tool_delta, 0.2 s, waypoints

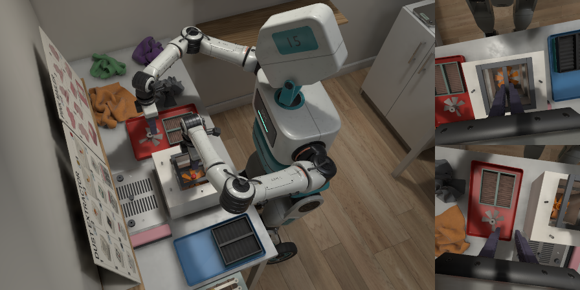R -224 1212 880, 1 100 0, 35 -1 -94, 41. L -52 1229 717, 1 100 0, 35 0 -94, 11. Base. Camera 1386, 3 84 55, 100 -3 0

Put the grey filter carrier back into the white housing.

R500500500501500500500 L497497516501499500489 B500500500
